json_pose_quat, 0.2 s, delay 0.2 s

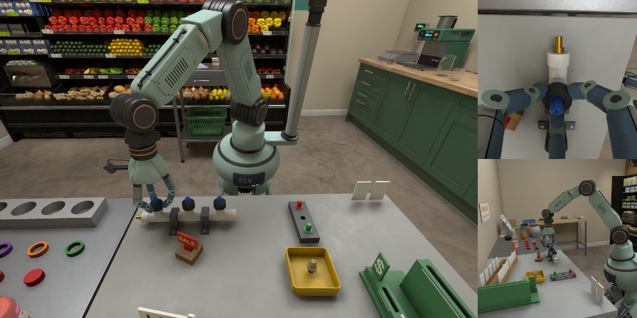R 390 -291 82, 1 0 -100, -87 50 -1, 27, tips 0 -21 146, 18 11 146, -19 11 146. Base. Camera 857 -96 499, -85 5 -52, 6 100 1
{"arm": {"position": [0.390, -0.291, 0.082], "rotation": [0.004, -0.501, 0.866, -0.004], "gripper": 0.027, "thumb": [0.000, -0.021, 0.146], "index": [0.018, 0.011, 0.146], "middle": [-0.019, 0.011, 0.146]}, "base": [0.000, 0.000, 0.000]}

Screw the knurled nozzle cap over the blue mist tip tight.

{"arm": {"position": [0.390, -0.290, 0.082], "rotation": [0.005, -0.536, 0.844, -0.004], "gripper": 0.036, "thumb": [0.000, -0.027, 0.147], "index": [0.023, 0.013, 0.146], "middle": [-0.025, 0.013, 0.147]}}
